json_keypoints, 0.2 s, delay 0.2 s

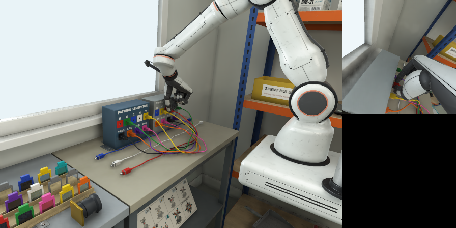R 637 -79 121, 19 -2 -98, -13 -99 0, 0, tips 21 52 176, 26 81 178, 9 64 89, -14 61 79, -31 59 72. Base. Camera 6 783 427, 56 -77 -30, -79 -61 6
{"arm": {"points": [614.6, -75.8, 238.7, 638.1, -68.6, 120.8, 635.6, -88.5, 120.8], "thumb": [20.5, 52.5, 176.1], "index": [25.9, 80.8, 178.4], "middle": [9.4, 64.5, 89.2], "ring": [-14.2, 61.1, 79.5], "little": [-31.2, 59.3, 72.2]}, "base": [0.0, 0.0, 0.000]}

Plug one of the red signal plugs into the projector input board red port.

{"arm": {"points": [618.7, -74.7, 239.7, 642.9, -67.4, 122.0, 640.1, -87.5, 121.9], "thumb": [25.9, 75.7, 168.0], "index": [27.6, 55.6, 168.0], "middle": [9.2, 63.9, 88.5], "ring": [-14.4, 61.5, 79.1], "little": [-30.6, 59.2, 72.3]}, "base": [0.2, 0.0, 0.000]}
